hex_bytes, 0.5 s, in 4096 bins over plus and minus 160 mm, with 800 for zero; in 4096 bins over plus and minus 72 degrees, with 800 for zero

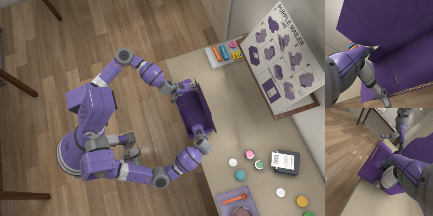R -27 1559 396, 8 99 11, -29 -8 95, 12, tips 15 33 124, 23 60 123, 6 60 124, -10 43 53. L -96 1545 643, -4 100 -3, -90 -5 -42, 96, tips 14 37 106, 27 -135 106, 4 -143 109, -16 -138 104. Base. Camera 1599, -15 93 34, 99 15 0

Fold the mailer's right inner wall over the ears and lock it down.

7EB81D6CC8008008004127FF69E80F80C98A81980196A80D8007DF8A0800800800800800800000800800800800800800800800800800800800800800800
